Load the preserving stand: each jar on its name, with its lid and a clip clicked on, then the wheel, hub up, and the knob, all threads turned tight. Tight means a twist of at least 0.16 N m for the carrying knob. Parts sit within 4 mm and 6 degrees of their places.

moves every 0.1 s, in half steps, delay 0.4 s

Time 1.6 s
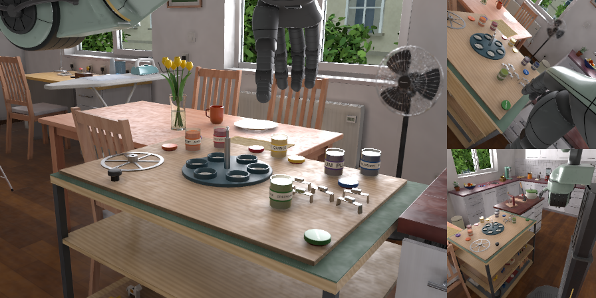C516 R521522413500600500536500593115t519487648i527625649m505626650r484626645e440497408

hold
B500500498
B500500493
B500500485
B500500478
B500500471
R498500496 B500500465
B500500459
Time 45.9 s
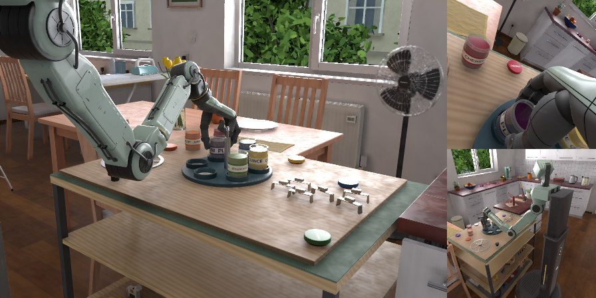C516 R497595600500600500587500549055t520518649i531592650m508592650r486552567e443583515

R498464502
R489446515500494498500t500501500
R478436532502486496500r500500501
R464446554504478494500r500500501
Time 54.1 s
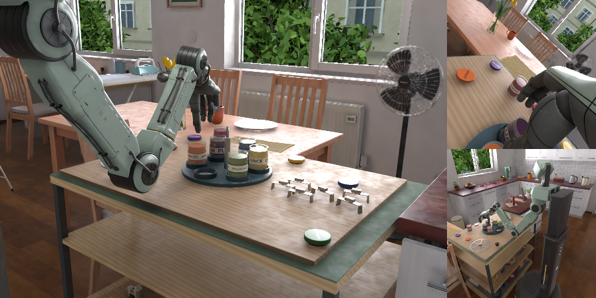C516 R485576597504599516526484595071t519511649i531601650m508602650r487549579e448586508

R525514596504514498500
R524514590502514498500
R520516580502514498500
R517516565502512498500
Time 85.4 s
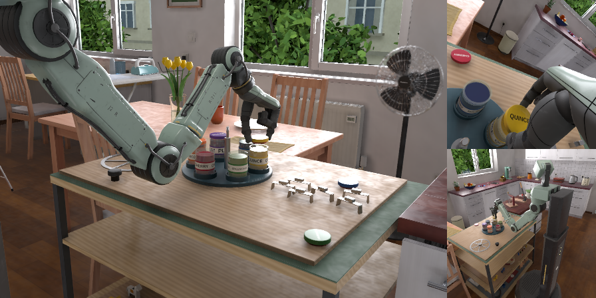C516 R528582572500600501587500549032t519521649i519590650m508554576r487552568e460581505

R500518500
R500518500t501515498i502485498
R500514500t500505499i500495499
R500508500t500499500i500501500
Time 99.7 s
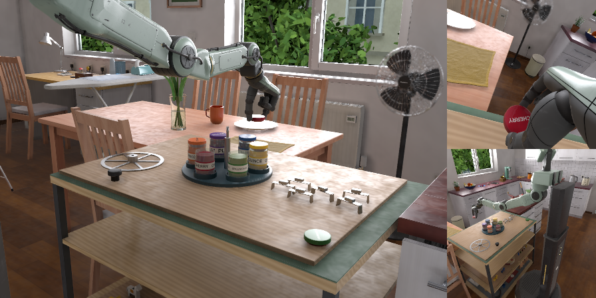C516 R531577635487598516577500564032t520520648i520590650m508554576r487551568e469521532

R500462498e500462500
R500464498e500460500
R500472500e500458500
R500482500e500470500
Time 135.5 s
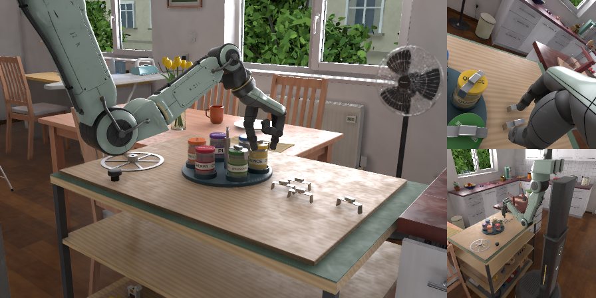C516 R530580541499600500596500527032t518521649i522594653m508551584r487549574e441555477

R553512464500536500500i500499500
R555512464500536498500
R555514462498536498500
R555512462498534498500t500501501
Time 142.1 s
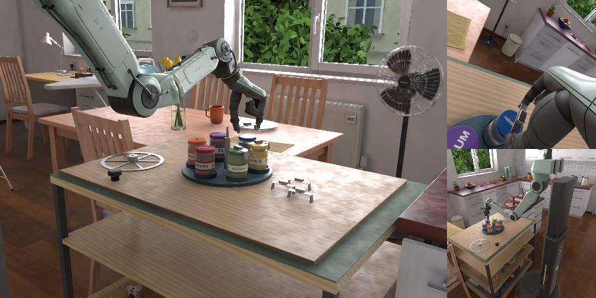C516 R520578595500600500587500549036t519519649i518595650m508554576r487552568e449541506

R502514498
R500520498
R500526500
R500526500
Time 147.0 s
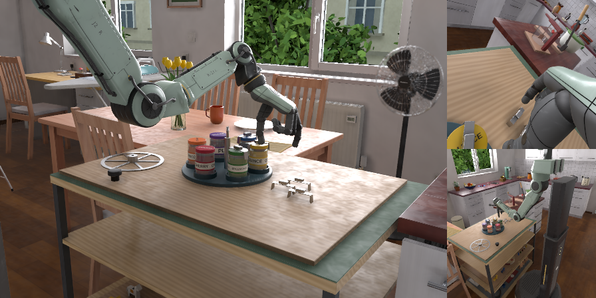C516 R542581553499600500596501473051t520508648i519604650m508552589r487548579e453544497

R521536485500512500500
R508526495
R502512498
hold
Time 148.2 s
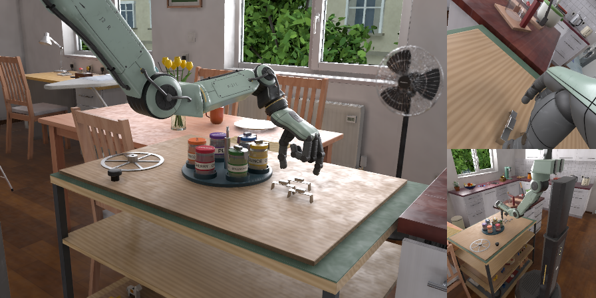C516 R555596543500600500585500448051t520508648i519604650m508552589r487548579e462539498

R500516500t500505500i500494500
R500508500500502498500t500505500i500495500
Ri500495500
R498502500500500500500t500499500i500499500
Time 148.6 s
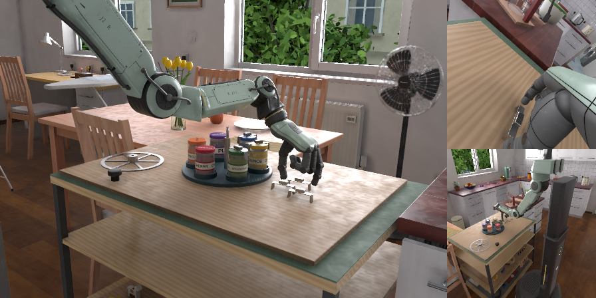C516 R555604543499600500585500448045t520512648i519600650m508552589r487548579e462539498

Rt500513499i501487499m500500499r500500499
Rt501527496i503473496m500500496r500500497
Rt503539491i505462490r500500496
Rm500500496
Rt503540490i505462489m500500496r500500497
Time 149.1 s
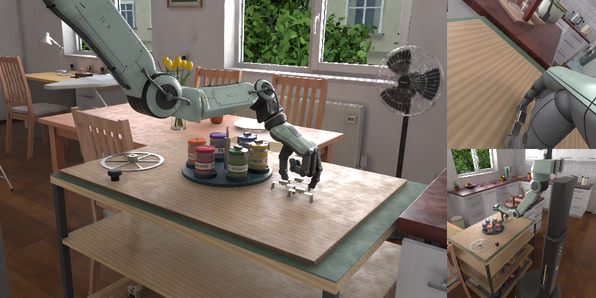C516 R555605543500600500585500447040t520515648i519596650m508552589r487548579e462539498

Ri506462490m500500496r500500497
R500498500m500500496r500500497
R496480498500498500500m500500496r500501497
R488460497500496500500m500500496r500501497
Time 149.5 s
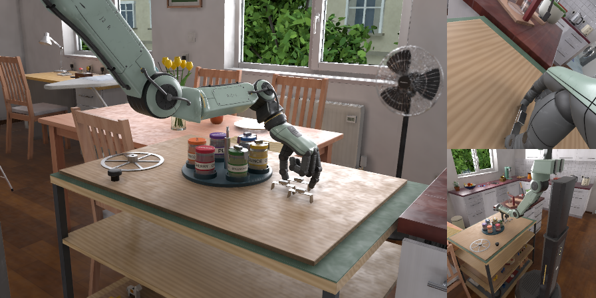C516 R555605543500600500585500447036t520518648i519593650m508553585r487548575e462539498

R474448492500492500500
R459446485500486500500i504461489m500501497r500501497
R449448484500484500500
R439452486500480500500
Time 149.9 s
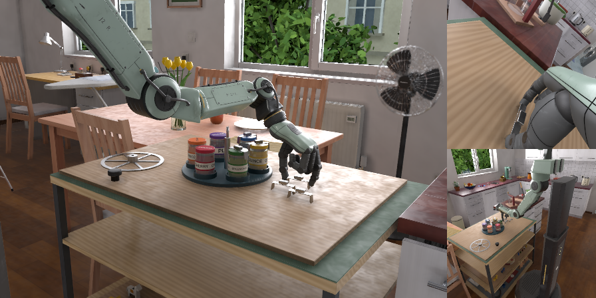C516 R554602542500600500586500448036t519518649i521594650m508553580r487549572e462540497

R429458487498474502500t504539490r499502499
R418462490498470502500
R406462495500466502500
R399466507500464502500
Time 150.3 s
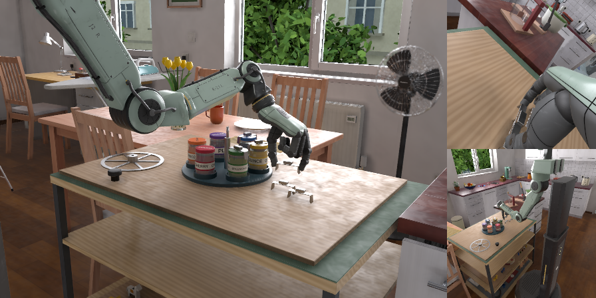C516 R544591539501600501591500458037t519518649i519594650m508554576r487550568e454546491

R401470517500464500500
R404474529500462502500
R407478539500462502500
R412482552500464502500
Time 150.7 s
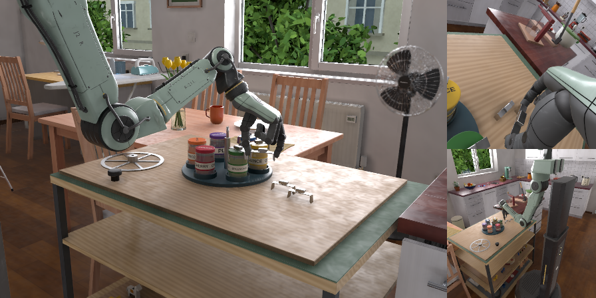C516 R525582538500600500598500481037t520518649i519593650m508554576r486552568e441554482

R417484560500464502500
R427494561500468502500
R442504556500474502500
R463512539500482502500
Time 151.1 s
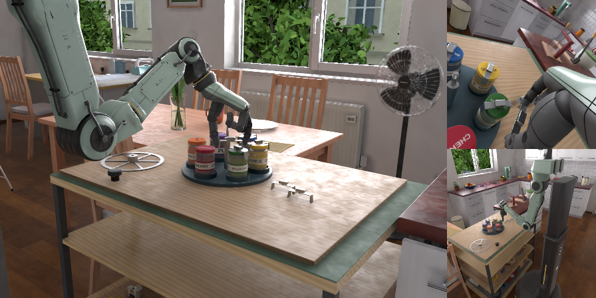C516 R504576545501600500600499509037t520518649i519593650m508554576r486552568e430557475

R482516523502490502500
R491512509502496502500
hold
R500500502
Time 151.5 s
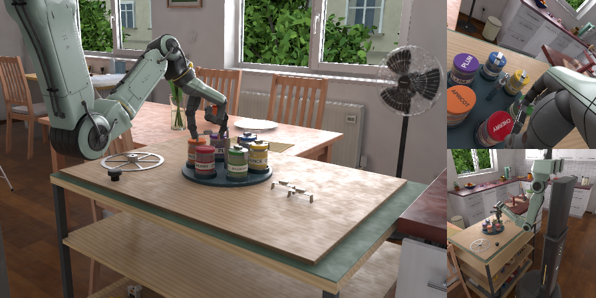C516 R489575557501600499595500530037t520518649i519593650m508554576r486552568e426558476

hold
hold
hold
R502508500
R502516500
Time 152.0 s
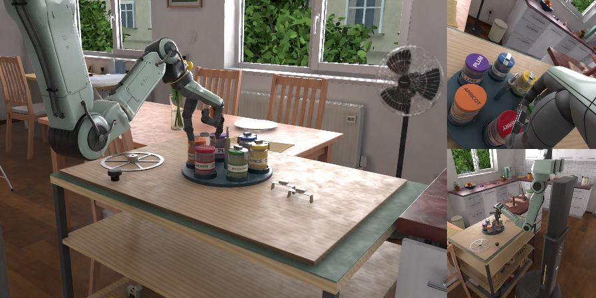C516 R488577559500600500594500533037t520518649i519593650m508554576r486552568e426558476

R500522500
R500526500
R500526500
R500526500
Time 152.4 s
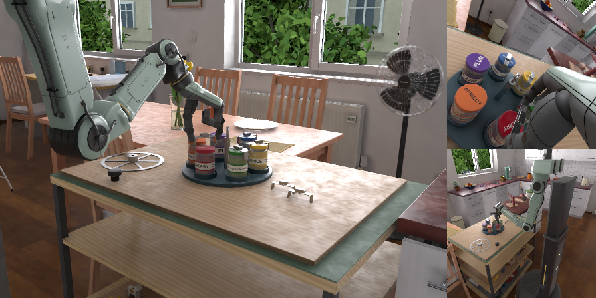C516 R488579559500600500594500533037t520518649i519593650m508554576r486552568e426558476

R500528500
R500528500
R498532498
R500538498
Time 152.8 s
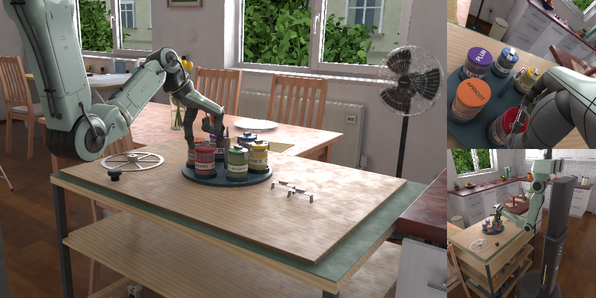C516 R488584559500600500594500533037t520518649i519593650m508554576r486552568e425558474

hold
R500530498
R498516498
R498500498
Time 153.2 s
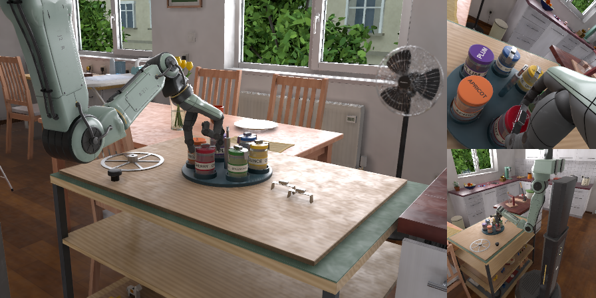C516 R488587559501600501594499533037t520518648i519594650m508554576r486552568e424558473

R500490500
R500482500
R498482500
hold
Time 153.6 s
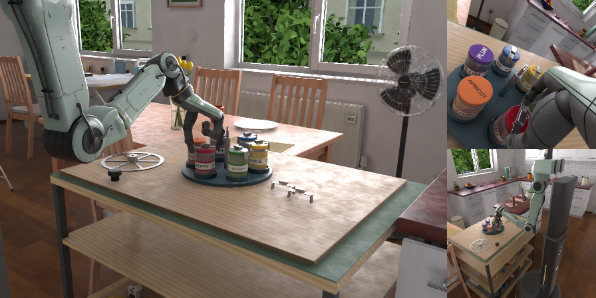C516 R488586559500600501594500533037t520517648i519593649m508554576r486552568e424558473

hold
hold
hold
hold
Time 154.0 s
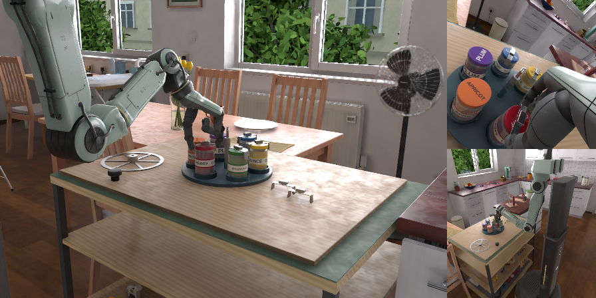C516 R488584559500600500594500533037t520517648i519593650m508554576r486552568e425558474

R502504498
R502510496t502531494i505471494
R502510498t500510499i501490499
R500506500t500499500i499500500
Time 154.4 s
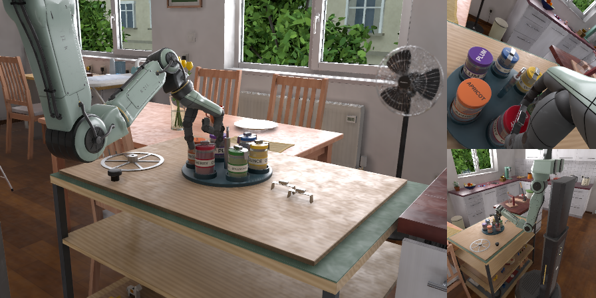C516 R488584559500600500594500533037t520517648i519593650m508554576r486552568e425558474

R500502500i499500500
R500504500t501500500i500501500
Rt501500500
Rt500498500i500503500
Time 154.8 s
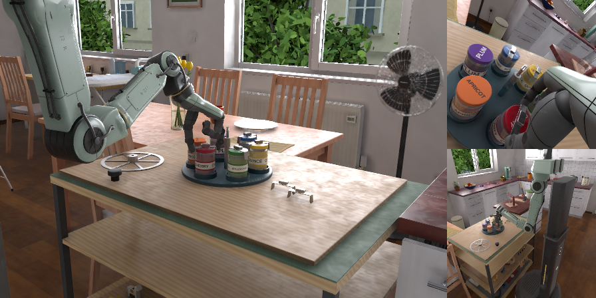C516 R488586559500600500594500533038t519516648i519594650m508554576r486552568e425558473

Rt500494500i500507500m500499504r500498503
R500502500t500491500i501511500m500499508r501497507
Rt500494500i501507500m500498509r501497508
R500496498t500498500i501502500m500500507r501498507
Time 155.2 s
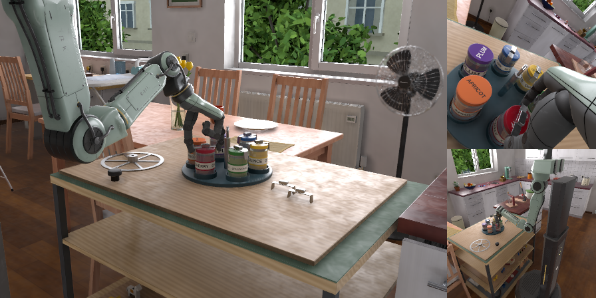C516 R488586559500600500594500533041t520514648i519596650m508554576r486552568e424558473

R502478496t500501500m500500506r500500505
R511462491500506500500
R530454474500516500500t500501500r500500502
R547458459500526500500
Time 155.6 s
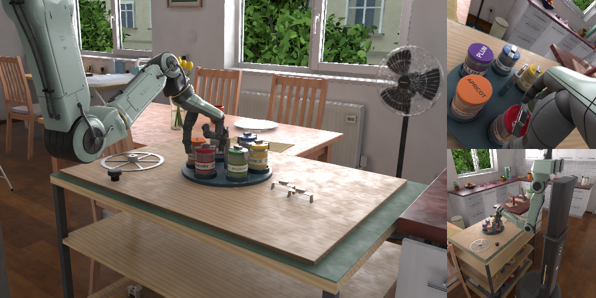C516 R488587559500600500594500533053t520507649i519605650m508552584r487549575e424558473

R560476452498532500500
R566494453498534500500
R567508457500534500500
R571514461500534500500
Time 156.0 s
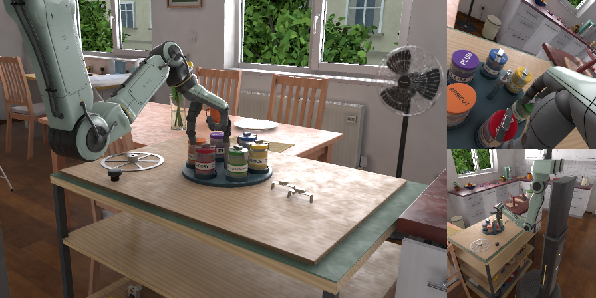C516 R493578555500600501597500525051t520508649i520604650m508552589r487549579e426558475

R573520465498534500500
R574522471498536498500
R578526476498536498500
R580528482498534498500
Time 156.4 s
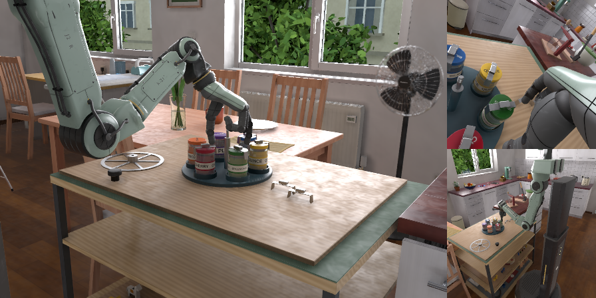C516 R508577545499600501600501499051t520508649i520604650m508552589r487548579e431557477

R579532486500532498500
R575534491500532498500
R563536494500526498500
R548534497500518498500
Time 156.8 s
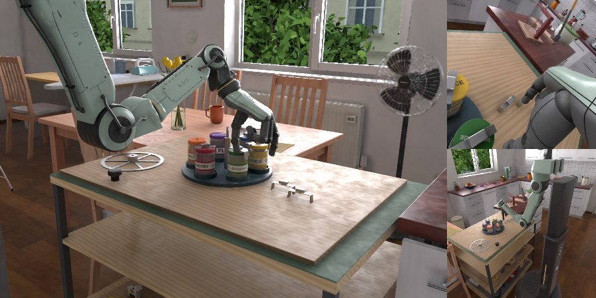C516 R525583538499600500596501472051t520508649i520604650m508552589r487548579e439554482

R528528500500512498500
R510520501
R502512500
R500504500500500500500
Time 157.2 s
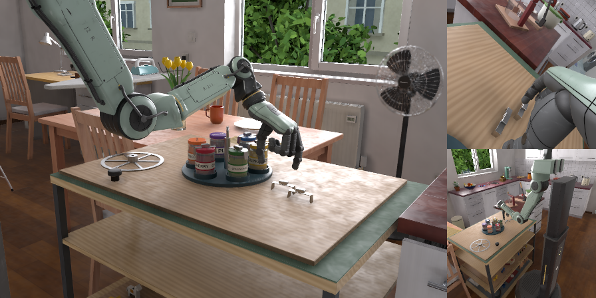C516 R540591536499600500588501452051t520508649i520604650m508552589r487548579e449549488

hold
hold
R500512500
R500524500
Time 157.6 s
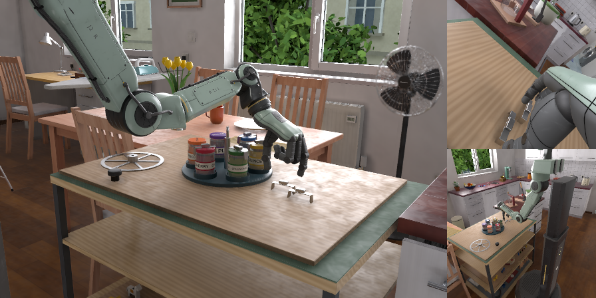C516 R543594536500600500586500449051t520508649i520604650m508552589r487548579e452548490

R500534500
R500538500t500503500i500498500
R498534498t500506500i500494500
R500524500
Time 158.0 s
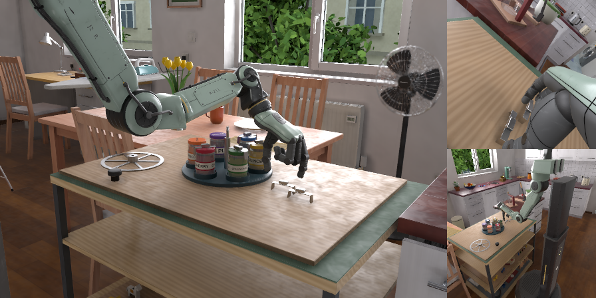C516 R543596536500600500586500448051t520508649i520604650m508552589r487548579e452548490

R500516500t500505500i500495500
R500508500t500505500i500495500
R500504500i500495500
Rt500504500i500495500
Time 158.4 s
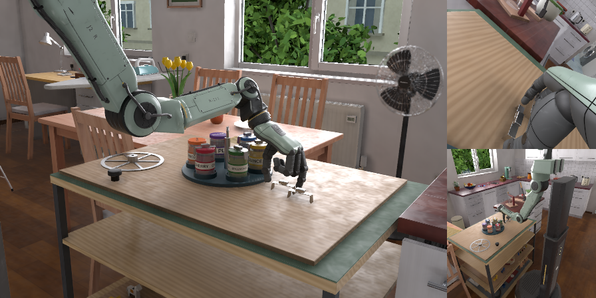C516 R543604536499600500586500448046t520511649i520600650m508552589r487548579e452548490

Rt500506500i500493500
Rt501521497i502480497m500500497r500501497
Rt502535493i504467493m500500496r500500496
Rt503538491i505463491
Rt503540490i505461490m500500496r500500497
Rm500500496r500500497
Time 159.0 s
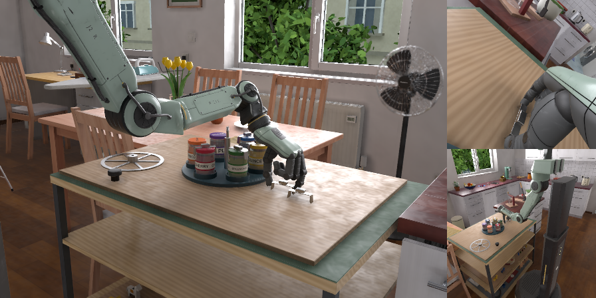C516 R543606536500600500586500448039t520516649i519595650m508552589r487548579e452548490

R500498500m500500496r500500497
R500482500m500500496r500501497
R498460504m500500496r500501497
R493436512500496500500
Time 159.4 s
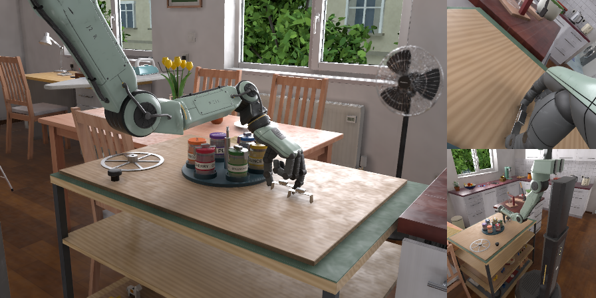C516 R543606536500600500586500448036t519518648i519594650m508552585r487548575e452548490

R488418521500492500500m500501497r500501497
R481416537500486500500
R474424552498482500500
R467436566498478500500m500501499r499502499
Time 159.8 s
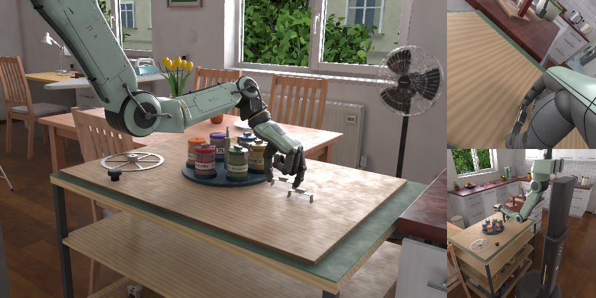C516 R543601537500600500586500448036t519518649i518594650m508552579r487549571e451548490

R460448575500474500500
R458460581500470502500
R456472583500468502500
R454480585500468500500
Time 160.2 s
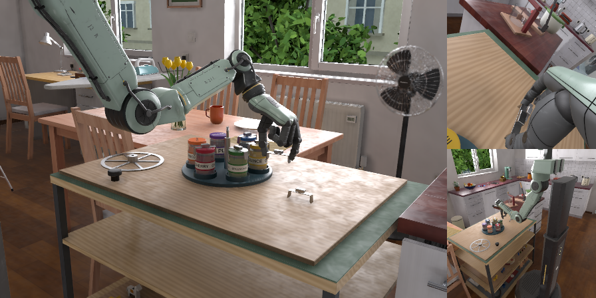C516 R538583544500600500590500457036t519518649i518594650m508553577r487550568e451547493

R452484585502470500500
R450484585502468502500
R448486584502468500500
R442490582502468500500
